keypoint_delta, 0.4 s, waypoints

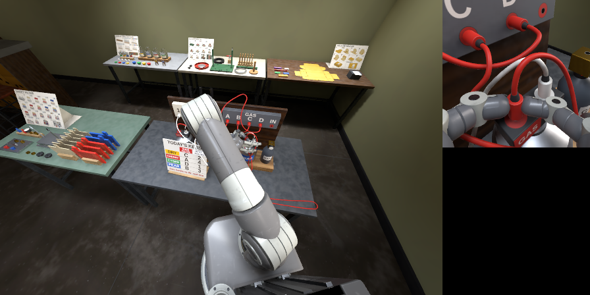R 172 724 681, 72 33 60, 60 12 -79, 10, tips 0 -19 157, 30 94 176, 0 15 160, -30 95 176. Base. Camera 1728, 0 77 64, 100 0 0

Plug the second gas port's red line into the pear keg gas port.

R498517501509500491496497507t500513493i500500500m500477487r500500500 B500500500
